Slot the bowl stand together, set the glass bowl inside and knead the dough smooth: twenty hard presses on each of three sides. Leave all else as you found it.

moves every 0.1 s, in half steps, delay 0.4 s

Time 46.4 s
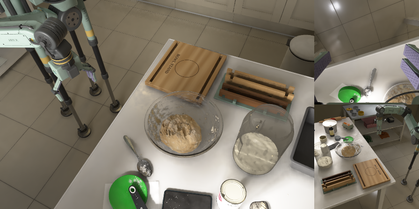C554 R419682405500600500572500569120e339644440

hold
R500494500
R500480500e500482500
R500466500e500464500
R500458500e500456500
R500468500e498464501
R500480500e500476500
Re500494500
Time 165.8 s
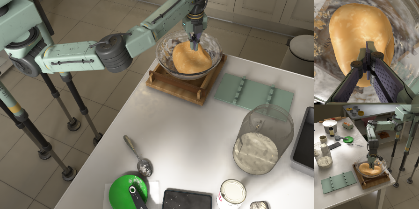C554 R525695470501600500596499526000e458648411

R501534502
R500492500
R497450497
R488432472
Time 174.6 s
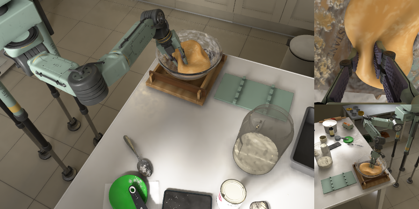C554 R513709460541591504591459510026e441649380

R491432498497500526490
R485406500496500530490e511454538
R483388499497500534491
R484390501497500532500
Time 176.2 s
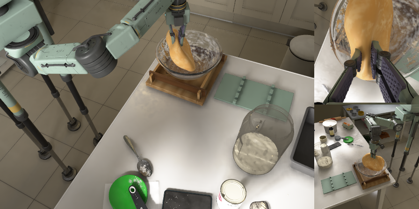C554 R509681460499600500599501510015e448637396

R576522505e528518548
R576526505e529522552
R557544503e522528533
R537562500e513530511
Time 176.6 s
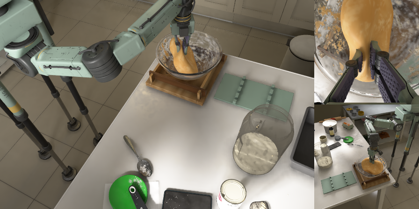C554 R515692460499600500599501510011e451644397

R522556498499502496505e503522497
Re500514492
hold
hold
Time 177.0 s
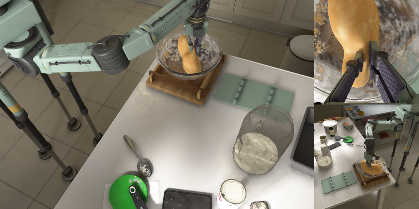C554 R527696462498600500599502511009e456647408

R507544496
R503554497
R505550495
hold
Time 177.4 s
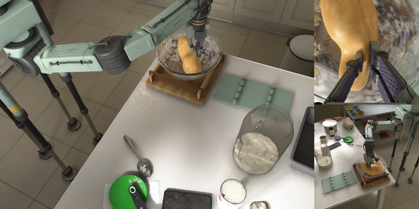C554 R528698462498600500599502510010e457649409

hold
hold
R509516495499500496523
R509488495
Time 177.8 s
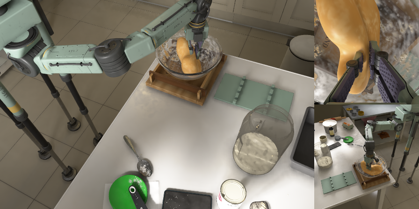C554 R527701462498600500599502510009e457650408

R505460496e491472498
R498440501501502496483e490462501
R484430517e490460507
R471432535
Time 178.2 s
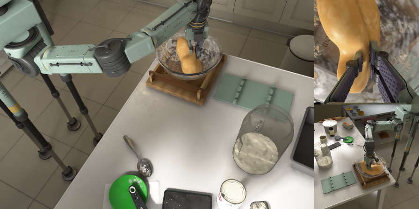C554 R527699462498600500599502511015e457650408

R466452549
R469474546
R482490530
hold
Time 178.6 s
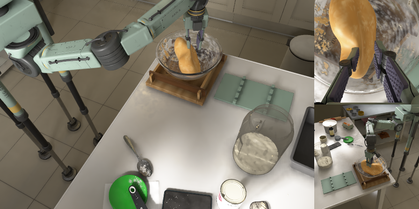C554 R525686464500600500600500510024e456643409

hold
hold
R492508463
R486516427e477500432
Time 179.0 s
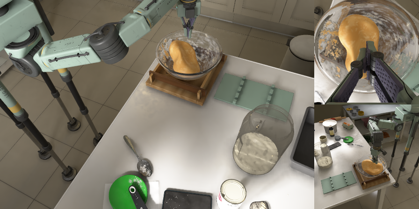C554 R520681472500600500600500510000e455640412

R483518411e468500422
R483524419
R490554451
R497586482
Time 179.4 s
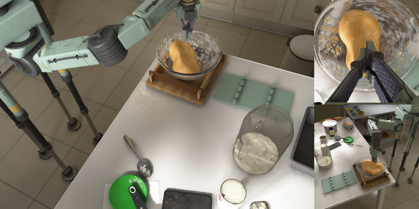C554 R519682467500600500600500510000e454640409

R499602498e505544482
R500596500e505536488
R499564498e504526493
R499530498
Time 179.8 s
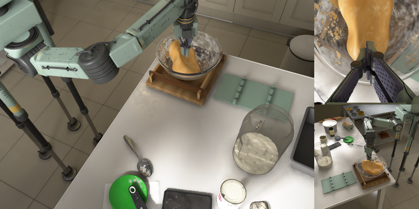C554 R516691453500600500600500510000e449643395

R499480496
R500434500
R498414521500500500500e499458525
R497422540e505456538
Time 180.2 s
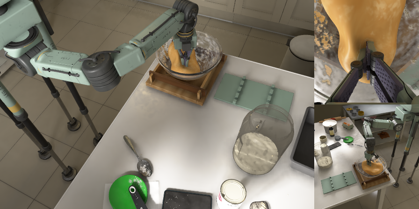C554 R516704454501600500600499510000e450649392

R497488532
R499564511
R502602499
R500596500e506542486
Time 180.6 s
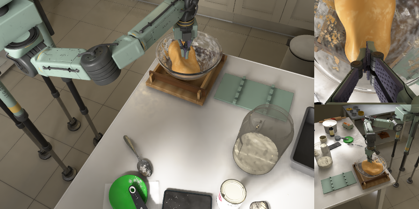C554 R516690456500600500600500510000e450644395

R498560501
R499534498
R499524498
hold
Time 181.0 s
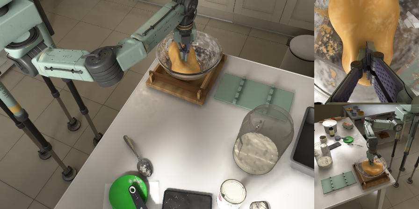C554 R516702459500600500600500510000e452648396

R499512498
R499472498
R499430502
R498410521e500454529
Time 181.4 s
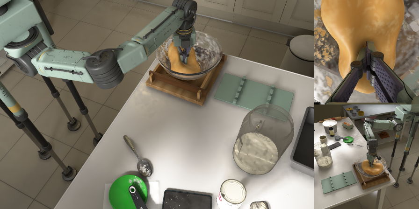C554 R516705460501600500600499510000e452650395

R497420540e506456542
R497490534e508494523
R499568513e509530495
R501604498e508546483
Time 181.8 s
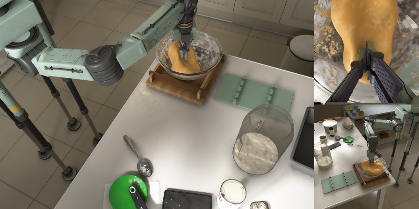C554 R516696460500600500600500510000e452647396

R499600498e506546484
R498564501e504530491
R498526501
R498480499
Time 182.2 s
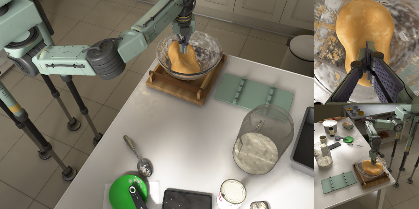C554 R515698465500600500600500510000e453645401

R499434502
R496410524e500456531
R495416541e503456541
R497488532e507490523
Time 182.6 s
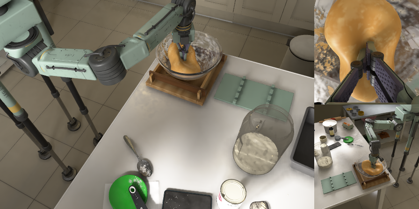C554 R515705465500600500600500510000e454650399

R501566510e510530497
R502600499e508546485
R500594500e506542486
R498560501
